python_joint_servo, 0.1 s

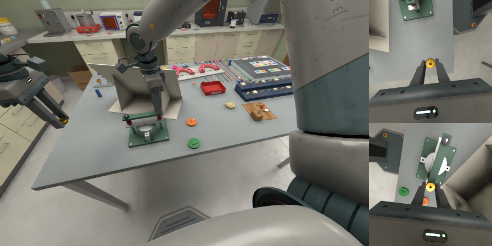R joints 136 9 -135 104 -44 55 146, 552 -41 150, 0 0 -100, 100 9 0, 30. L joints 127 49 -118 109 112 -85 137, 551 298 183, 0 0 -100, -100 10 0, 31. Torso joints 639. Camera 130 -23 502, 64 -21 -74, -31 -95 0
right.servo_j([2.370, 0.157, -2.358, 1.810, -0.774, 0.958, 2.542])
right.gripper.move(0.030)
left.servo_j([2.221, 0.862, -2.056, 1.905, 1.962, -1.477, 2.396])
left.gripper.move(0.031)
torso.move(0.639)

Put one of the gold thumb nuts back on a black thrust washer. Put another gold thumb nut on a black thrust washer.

right.servo_j([2.332, 0.188, -2.303, 1.809, -0.836, 1.001, 2.373])
right.gripper.move(0.045)
left.gripper.move(0.023)
